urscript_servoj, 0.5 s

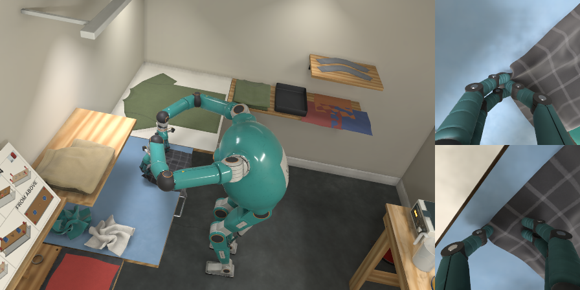R joints 91 52 -61 98 81 -93 -71, 512 -130 819, -2 1 -100, -71 70 2, 48, tips 0 -33 145, 12 32 147, -12 32 147. L joints 103 59 -74 107 -100 82 -63, 530 130 862, 20 0 -98, -70 -70 -14, 0, tips 0 3 144, 12 -4 147, -12 4 143. Torso joints 402. Base. Camera 124 1560 2351, 3 -77 -64, -98 -14 13
servoj([1.5843, 0.9095, -1.0714, 1.7145, 1.4189, -1.6219, -1.2365]) # right
rq_move(158) # right
set_thumb([0.000, -0.033, 0.145]) # right
set_index([0.012, 0.032, 0.147]) # right
set_middle([-0.012, 0.032, 0.147]) # right
servoj([1.8040, 1.0328, -1.2922, 1.8747, -1.7532, 1.4394, -1.0988]) # left
rq_move(255) # left
set_thumb([0.000, 0.003, 0.144]) # left
set_index([0.012, -0.004, 0.147]) # left
set_middle([-0.012, 0.004, 0.143]) # left
set_torso([0.402])
set_base([0.000, 0.000, 0.0000])

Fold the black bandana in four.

servoj([1.5744, 0.9036, -1.0770, 1.7060, 1.4082, -1.6116, -1.2423]) # right
rq_move(157) # right
set_middle([-0.012, 0.032, 0.146]) # right
servoj([1.8039, 1.0317, -1.2924, 1.8716, -1.7531, 1.4390, -1.1006]) # left
set_thumb([0.000, -0.016, 0.132]) # left
set_index([0.012, 0.015, 0.136]) # left
set_middle([-0.012, 0.013, 0.137]) # left
